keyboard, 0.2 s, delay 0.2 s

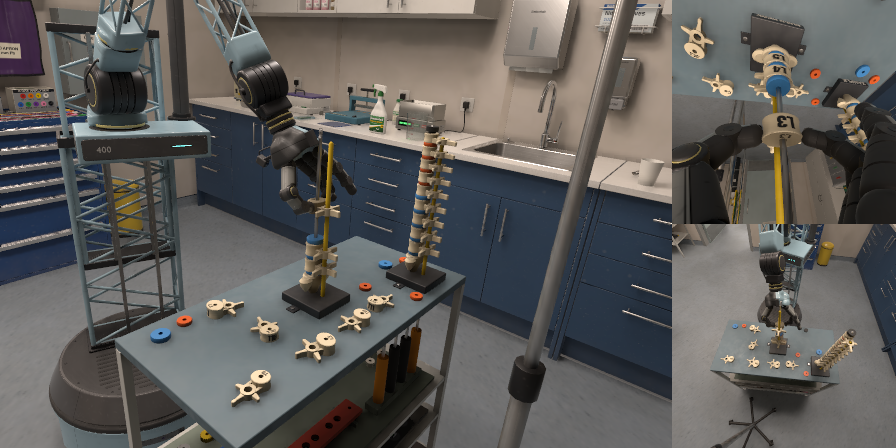R -18 320 930, 47 87 -16, 49 -11 87, 42, tips 0 -35 159, 30 95 176, 0 30 161, -30 94 177. Camera 557, 2 36 93, 100 -6 0

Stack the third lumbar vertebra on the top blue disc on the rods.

> f16 w1 x15
